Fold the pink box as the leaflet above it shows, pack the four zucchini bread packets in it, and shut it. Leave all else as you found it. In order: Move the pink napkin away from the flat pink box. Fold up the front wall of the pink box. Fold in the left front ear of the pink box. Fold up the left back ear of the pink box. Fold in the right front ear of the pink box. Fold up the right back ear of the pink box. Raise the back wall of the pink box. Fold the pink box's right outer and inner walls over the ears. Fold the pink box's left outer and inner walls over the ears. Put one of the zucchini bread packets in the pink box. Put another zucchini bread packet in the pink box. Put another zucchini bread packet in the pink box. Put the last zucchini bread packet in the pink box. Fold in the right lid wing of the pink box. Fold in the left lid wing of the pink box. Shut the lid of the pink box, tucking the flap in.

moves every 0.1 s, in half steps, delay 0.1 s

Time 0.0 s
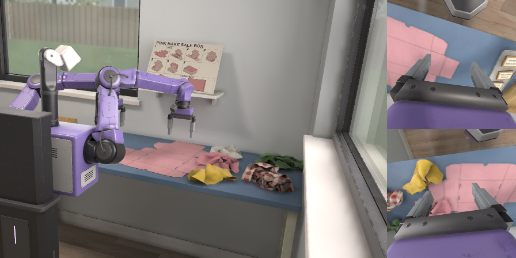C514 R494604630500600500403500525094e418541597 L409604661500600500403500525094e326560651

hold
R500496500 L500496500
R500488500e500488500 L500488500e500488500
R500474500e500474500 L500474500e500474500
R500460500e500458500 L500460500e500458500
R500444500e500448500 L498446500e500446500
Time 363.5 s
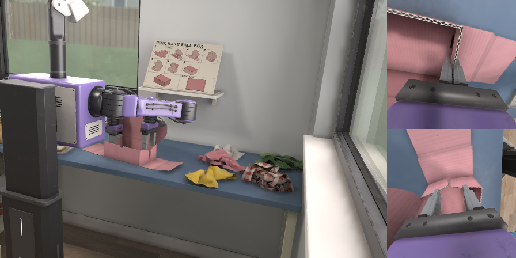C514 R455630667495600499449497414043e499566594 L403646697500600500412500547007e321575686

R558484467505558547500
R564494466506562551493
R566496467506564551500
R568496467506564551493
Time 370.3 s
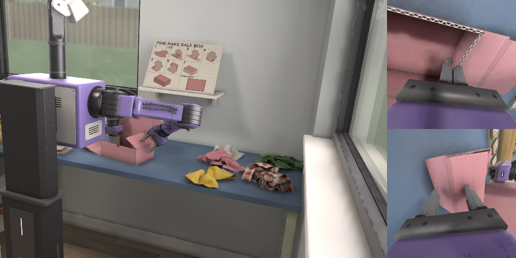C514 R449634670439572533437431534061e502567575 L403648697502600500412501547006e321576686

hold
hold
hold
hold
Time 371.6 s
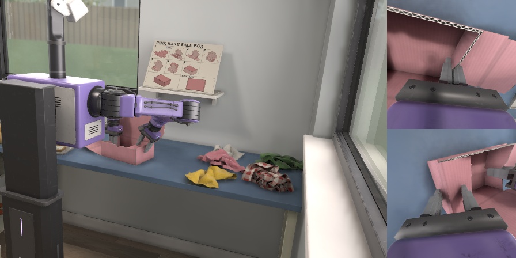C514 R445637671464591521421458545047e501564587 L403648697501600500412501547006e322576686

R505520503473500452494
R505518505474500455495e471478584
R507520504475500457500e469482579
R511522505481500458500e468486571
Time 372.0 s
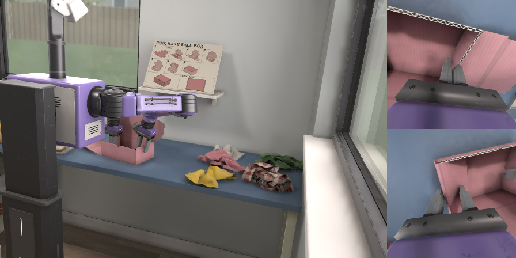C514 R446639670487599508414485549036e497560600 L403648697501600500412501547006e322576686

R512530509495502462504
R517540514509502461510
R518546521522502462500
R519548525530502462503
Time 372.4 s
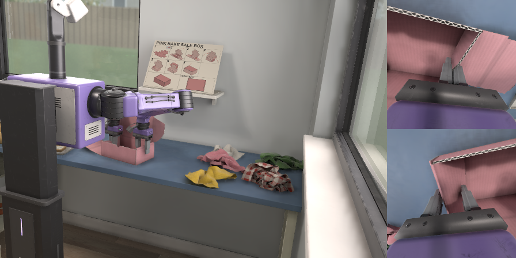C514 R447643672507599508413502550046e494559607 L403648697501600500412501547006e322576686

R519546525531502464500e486516523 Le503512497
R515540522528502470496e489518518
R513528515521502480500
R510518511513500491478 L496528499
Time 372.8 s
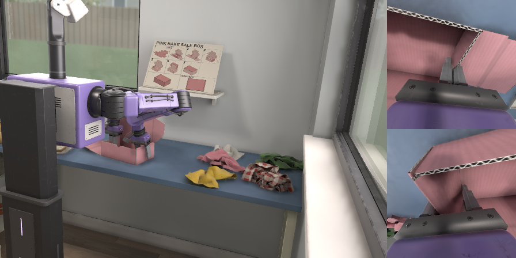C514 R449649675524594522415509552045e492562610 L403648697501600500412501547006e322576686

R509510504506498499500
R506512501503498503490
R508512500503498505490
R510510500501500504490
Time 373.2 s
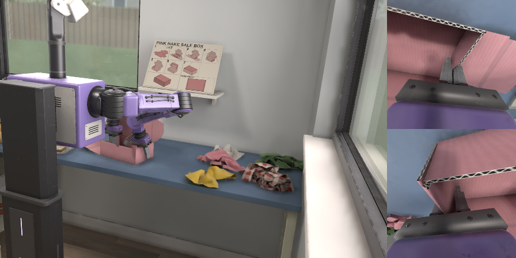C514 R451649675522594527414506551019e493562608 L403648697501600500412501547006e321576686

R511510498501500502490
hold
hold
R508510502497502497495
